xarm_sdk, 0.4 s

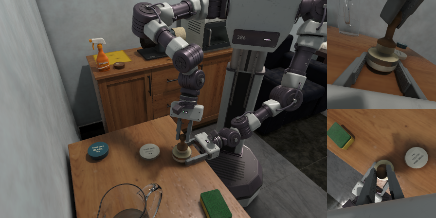R 571 -184 95, 43 2 -90, 4 -100 0, 25. L 564 -184 14, 71 -71 -1, -71 -71 0, 73. Camera 1116 -49 642, -76 -29 -58, -35 94 -1
right.set_servo_cartesian([571.2, -184.1, 95.0, 179.8, -25.6, 2.6])
right.set_gripper_position(203)
left.set_servo_cartesian([564.0, -183.7, 14.1, 177.3, -89.7, -42.3])
left.set_gripper_position(599)

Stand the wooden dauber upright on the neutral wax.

right.set_servo_cartesian([570.5, -184.8, 74.9, 179.9, -25.5, 2.6])
right.set_gripper_position(134)
left.set_servo_cartesian([563.7, -183.8, 14.3, 180.0, -89.7, -45.0])
left.set_gripper_position(584)
